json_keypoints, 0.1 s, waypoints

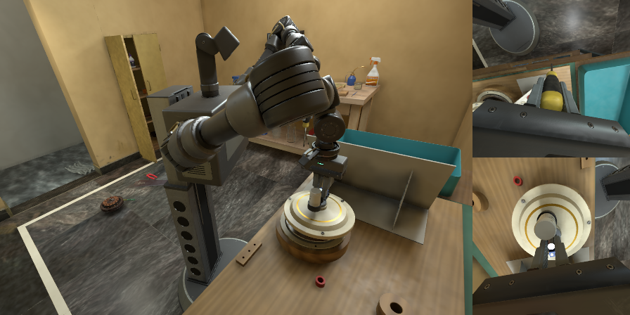R 449 -171 205, 1 0 -100, -93 36 -1, 14. L 381 255 286, -1 0 -100, 71 71 0, 29. Base. Camera 410 -756 634, -31 82 -48, 95 31 -7
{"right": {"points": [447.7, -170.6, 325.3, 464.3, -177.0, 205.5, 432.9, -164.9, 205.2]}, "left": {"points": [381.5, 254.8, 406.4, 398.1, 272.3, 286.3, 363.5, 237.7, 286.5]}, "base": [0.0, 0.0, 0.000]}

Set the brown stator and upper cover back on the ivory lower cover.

{"right": {"points": [432.5, -154.4, 305.3, 442.1, -158.7, 185.4, 423.5, -151.4, 185.3]}, "left": {"points": [379.5, 255.4, 406.3, 387.0, 262.2, 286.3, 372.7, 248.2, 286.3]}, "base": [-0.1, 0.0, 0.001]}
